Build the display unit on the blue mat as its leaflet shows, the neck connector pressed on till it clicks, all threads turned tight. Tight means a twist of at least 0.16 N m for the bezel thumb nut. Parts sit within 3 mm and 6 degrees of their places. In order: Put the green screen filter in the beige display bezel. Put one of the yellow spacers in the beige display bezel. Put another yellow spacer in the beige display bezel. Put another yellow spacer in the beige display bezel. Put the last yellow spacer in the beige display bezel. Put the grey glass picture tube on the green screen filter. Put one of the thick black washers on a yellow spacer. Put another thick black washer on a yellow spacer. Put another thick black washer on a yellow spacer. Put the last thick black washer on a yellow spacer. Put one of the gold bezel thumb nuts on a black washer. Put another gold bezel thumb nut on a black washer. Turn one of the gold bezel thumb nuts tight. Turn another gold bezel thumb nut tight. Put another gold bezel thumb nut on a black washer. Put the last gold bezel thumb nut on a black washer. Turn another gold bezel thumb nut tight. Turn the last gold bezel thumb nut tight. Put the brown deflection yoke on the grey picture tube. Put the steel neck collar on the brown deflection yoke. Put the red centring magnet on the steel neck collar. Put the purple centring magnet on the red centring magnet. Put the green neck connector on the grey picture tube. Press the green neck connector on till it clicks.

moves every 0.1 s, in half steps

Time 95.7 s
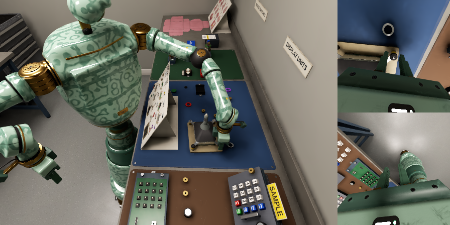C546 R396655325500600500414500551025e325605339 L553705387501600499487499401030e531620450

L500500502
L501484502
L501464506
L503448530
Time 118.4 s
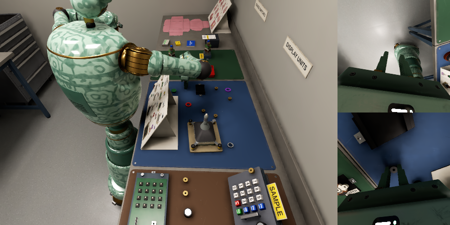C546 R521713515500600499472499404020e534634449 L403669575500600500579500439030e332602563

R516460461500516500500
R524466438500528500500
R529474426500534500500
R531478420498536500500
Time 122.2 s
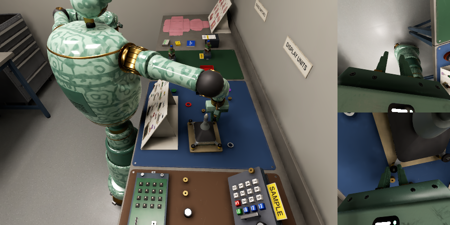C546 R553705429500600499400500501020e529603380 L403669575500600500579500439030e332602563

hold
R500500498500500500510
hold
hold
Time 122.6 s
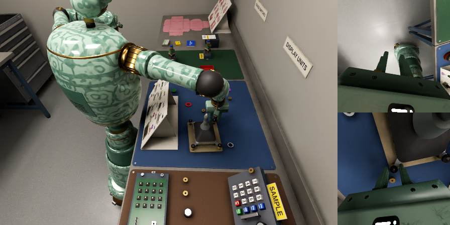C546 R553705429500600499400500501030e530603380 L403669575500600500579500439030e332602563

R500486502
R504470506
R518468527500492500500
R535478554500480500503
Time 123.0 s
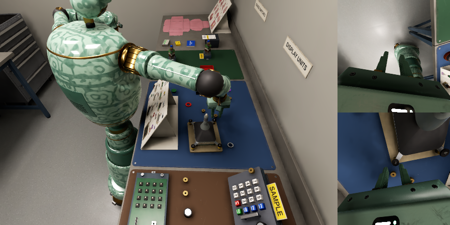C546 R556700433500600499400500497031e529603380 L403669575500600500579500439030e332602563

R547492571500472500500
R553504579500468500500
R553510583500468500500
R553512583500468498500
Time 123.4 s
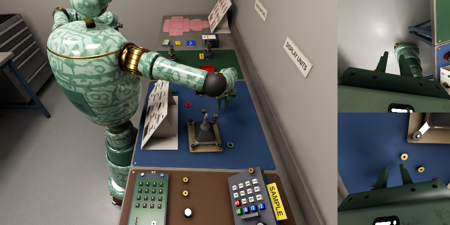C546 R567701448499600499403499476033e536613392 L403669575500600500579500439030e332602563

R553514581500466498500e525542583
R553516581500466498500e522534589
R553514579500468498500
R551514575500470498500
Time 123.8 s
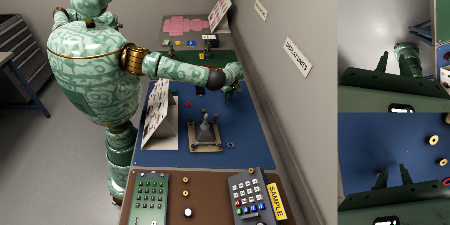C546 R578704466499600499412499453033e541622412 L403669575500600500579500439030e332602563

R544512563502476498500
R535510550502482498500
R524506533500490498500
R515504521
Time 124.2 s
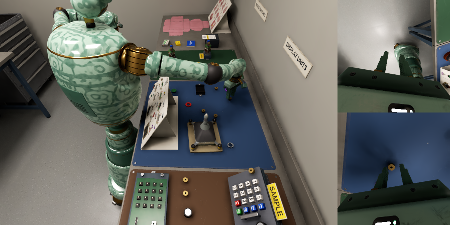C546 R586707478499600499420499441033e541626428 L403669575500600500579500439030e332602563

R509502511
hold
hold
hold
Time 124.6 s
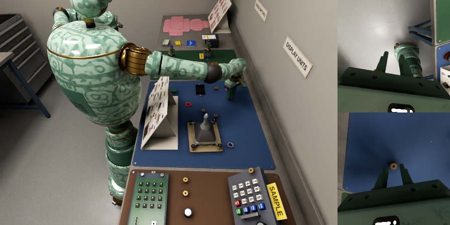C546 R587707479500600499419499441033e541627430 L403669575500600500579500439030e332602563

hold
R502516500
R502532500
R500530500
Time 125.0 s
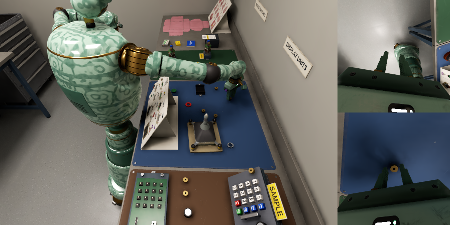C546 R587710479500600499419500441033e540629432 L403669575500600500579500439030e332602563

R500520500
R500510498
hold
hold
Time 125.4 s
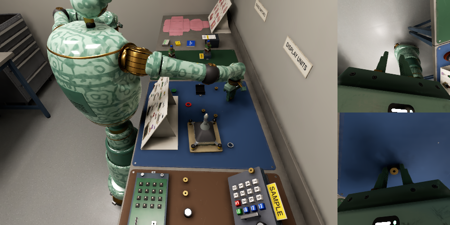C546 R588713479500600499419500441033e539630433 L403669575500600500579500439030e332602563

R500498500500500500482
hold
hold
hold
hold
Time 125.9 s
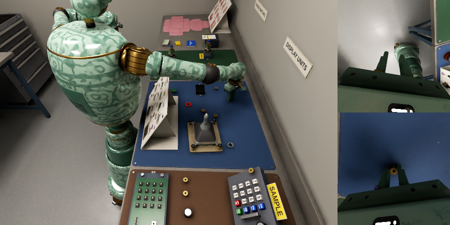C546 R588713479500600499419500441021e539630433 L403669575500600500579500439030e332602563

R498500500500500500492
hold
R500498498500498500504
hold
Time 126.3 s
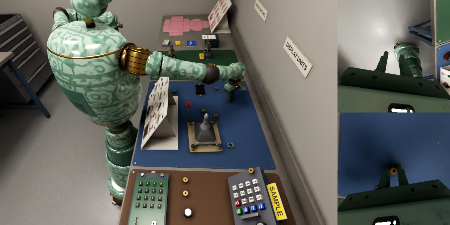C546 R588713479500600499420499440020e539630433 L403669575500600500579500439030e332602563

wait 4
R498498502
hold
hold
hold
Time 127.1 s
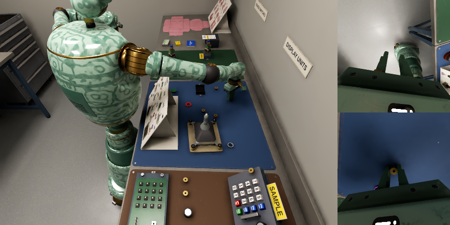C546 R587713479500600499420499440020e539630433 L403669575500600500579500439030e332602563

R494480502
R486460507
R463448516
R440446530
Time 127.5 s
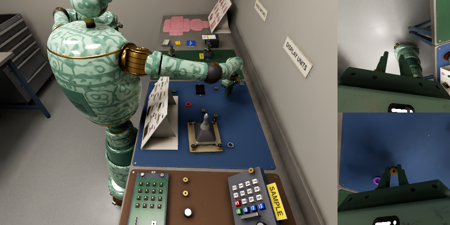C546 R582704482501600499420500440020e541626429 L403669575500600500579500439030e332602563

R424448539
R416454541
R415458543
R415458545
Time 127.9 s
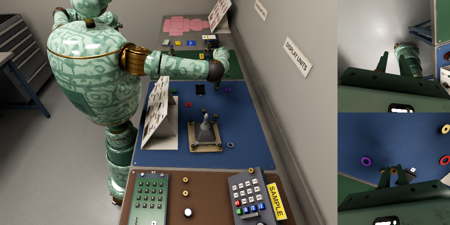C546 R564695492501600499420500440020e542621426 L403669575500600500579500439030e332602563

R415460543
R413460546
R411460546
R413460546
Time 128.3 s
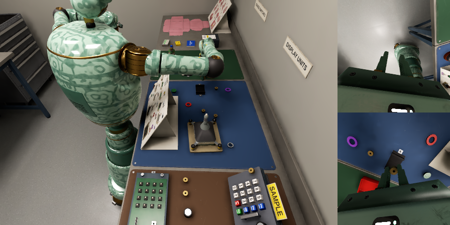C546 R545686502500600499420500440020e542619430 L403669575500600500579500439030e332602563

R415462543
R415460543
R415460543
R415460543
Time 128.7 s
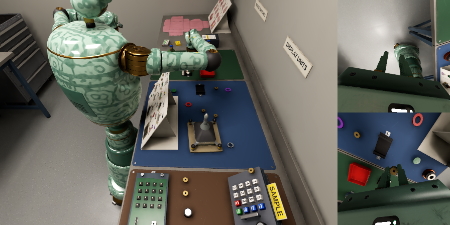C546 R529678511500600499420500440020e541618440 L403669575500600500579500439030e332602563

R417462543
R420464539
R432468534
R447476525
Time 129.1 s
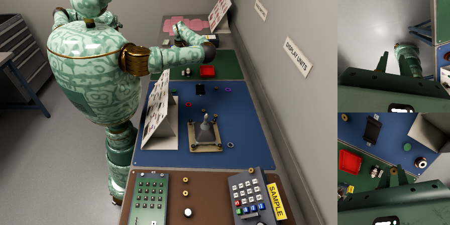C546 R510670520500600499420500440020e538615453 L403669575500600500579500439030e332602563

R465484518
R479490509
R490494505
hold
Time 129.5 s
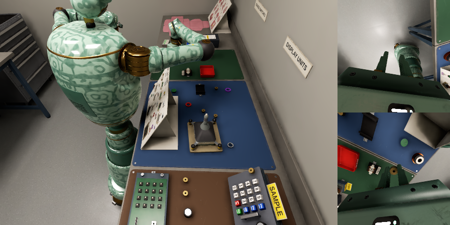C546 R506668522500600499420500440020e536614457 L403669575500600500579500439030e332602563

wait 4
R500500498
hold
hold
hold
B500500499
B500500493
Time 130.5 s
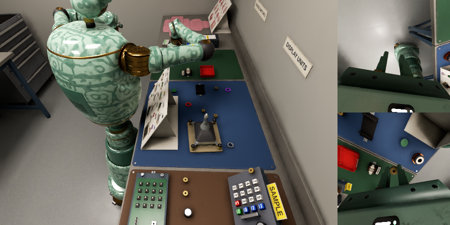C546 R507668522500600499420500441020e536614457 L403669575500600500579500439030e332602563

B500500485
B500500477
B500500470
B500500463
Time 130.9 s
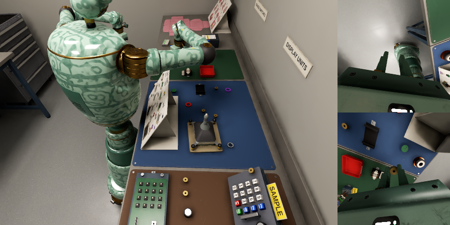C546 R512668514500600499415500447020e536614449 L413669575500600500574500433030e339602568

B500500455
B500500448
B500500443
B500500438
